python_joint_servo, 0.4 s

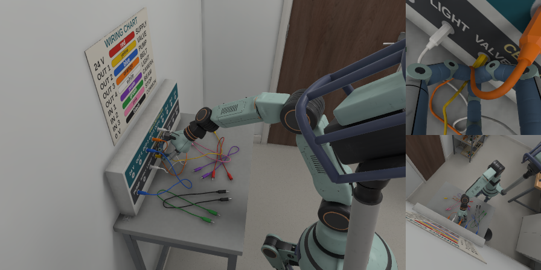R joints 6 13 97 63 32 10, 634 57 76, 63 40 -66, 49 -87 -7, 1, tips 0 -10 133, 6 2 130, -8 6 135. Torso joints 89. Base. Camera 131 664 829, 35 -68 -64, -89 -45 -2
arm.servo_j([0.097, 0.220, 1.685, 1.094, 0.566, 0.173])
arm.gripper.move(0.001)
arm.move_thumb(0.000, -0.010, 0.133)
arm.move_index(0.006, 0.002, 0.130)
arm.move_middle(-0.008, 0.006, 0.135)
torso.move(0.089)
base.move(0.000, 0.000, 0.000)

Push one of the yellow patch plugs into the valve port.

arm.servo_j([0.101, 0.207, 1.708, 1.113, 0.561, 0.153])
arm.gripper.move(0.000)
arm.move_thumb(0.000, -0.002, 0.129)
arm.move_index(0.004, 0.002, 0.128)
arm.move_middle(0.004, -0.002, 0.127)
base.move(0.001, 0.000, 0.000)
